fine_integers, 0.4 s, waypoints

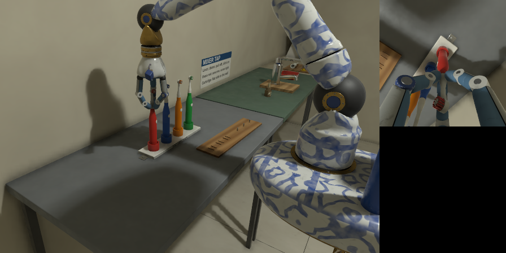R 558 82 971, 0 0 -100, 100 7 0, 7, tips 0 -11 146, 10 6 146, -11 5 146. Base. Camera 40 739 1274, 46 -79 -41, -86 -51 4
55832,8243,97120,21451,22911,-38,750,0,-1135,14598,1007,640,14608,-1074,528,14627,0,0,0

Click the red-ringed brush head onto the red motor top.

55756,8224,97042,20756,23540,-36,0,0,-403,14240,93,-52,14079,-34,207,14127,-1,-1,0
